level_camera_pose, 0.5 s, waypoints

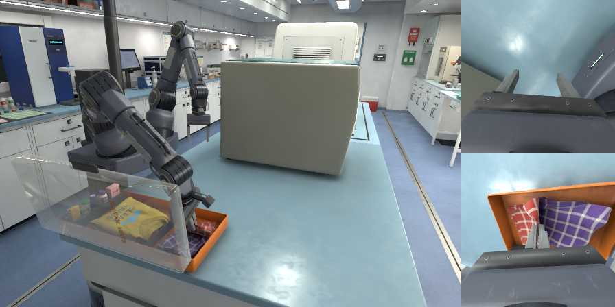R -111 522 768, 13 94 31, -36 33 -87, 3. L -151 419 1346, -3 100 -8, -99 -4 -13, 79. Base. Camera 579, 1 34 94, 100 -2 0
R472630442513594531464533413003 L462605587497600492401496487079 B500500500

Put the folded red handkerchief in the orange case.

R471634440516591538465541416000
